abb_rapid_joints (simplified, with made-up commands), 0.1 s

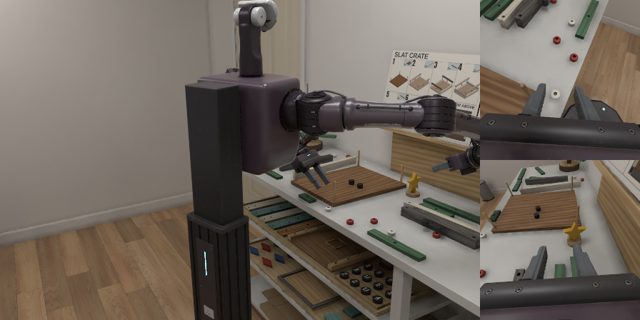R joints 96 69 -117 64 -40 69 -145, 553 -402 161, 25 84 -49, 96 -29 0, 40. L joints 95 31 -120 129 -19 -13 -96, 304 -95 104, 2 -70 -71, -100 -3 0, 44. Torso joints 729. Base. Camera -926 -936 668, 67 68 -30, 70 -71 -4
T_ROB_R: MoveAbsJ [96.2,69.4,-117.2,63.8,-40.5,68.5,-144.7], v10, fine, tool0;
T_ROB_R: g_MoveTo 40.4;
T_ROB_L: MoveAbsJ [95.0,31.4,-120.1,129.1,-19.1,-13.4,-95.9], v10, fine, tool0;
T_ROB_L: g_MoveTo 44.1;
Set_torso [729.4];
Set_base [0.0,0.0,0.0];

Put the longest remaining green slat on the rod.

T_ROB_R: MoveAbsJ [96.1,69.3,-117.2,63.6,-40.4,68.6,-144.7], v200, fine, tool0;
T_ROB_L: MoveAbsJ [95.0,31.5,-120.1,129.0,-19.1,-13.3,-95.9], v200, fine, tool0;
Set_base [-11.1,-35.1,0.0];
